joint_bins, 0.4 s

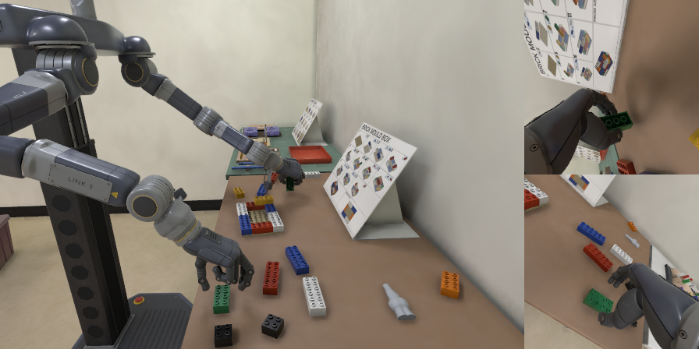R joints 90 68 -113 84 73 -29 -6, 450 -437 51, 0 0 -100, 100 10 0, 58, tips 15 10 124, 24 84 126, 7 83 125, -10 40 66, -21 39 59. L joints 0 52 -74 43 -6 -78 44, 629 159 53, 0 72 -69, -100 0 -1, 28, tips 16 -24 124, 23 -67 125, 7 -67 125, -10 -42 58, -22 -41 53. Torso joints 638. Base. Camera 553 -962 465, -3 95 -32, 100 2 -3

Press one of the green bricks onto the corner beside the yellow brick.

128 128 128 128 128 128 128 156 128 128 128 128 128 128 128 128 128 128 128 128 128 128 128 123 126 129 117 127 135 133 35 128 128 128 128 128 128 128 128 128 128 128 128 128 128 128 128 128 128 128
